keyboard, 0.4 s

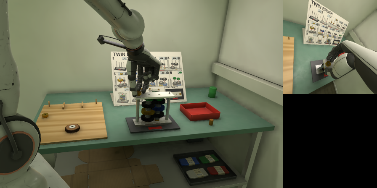R -1 289 798, 0 100 0, 44 0 90, 36, tips 21 38 176, 33 95 178, 9 95 178, -14 57 93, -30 55 84. Base. Camera 459, 2 36 93, 100 -5 0

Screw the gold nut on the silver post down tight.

> f1 x10 thumb 1 8 0 index -1 -8 0 middle 0 -8 0
